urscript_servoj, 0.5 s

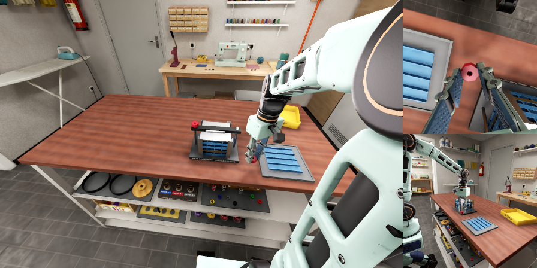R joints -9 5 -12 115 1 60 -33, 411 -18 79, 0 0 -100, -49 87 1, 29. Torso joints 233. Base. Head 6 40. Camera 4 144 519, 76 8 -64, 11 -99 0
servoj([-0.1564, 0.0809, -0.2169, 2.0129, 0.0242, 1.0537, -0.5812])
rq_move(202)
set_torso([0.233])
set_base([0.000, 0.000, 0.0000])
set_head([0.1061, 0.6987])

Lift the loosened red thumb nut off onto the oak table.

servoj([-0.1650, 0.1471, -0.2323, 2.0965, 0.0494, 0.8989, -0.2606])
rq_move(219)
set_head([0.1036, 0.6980])
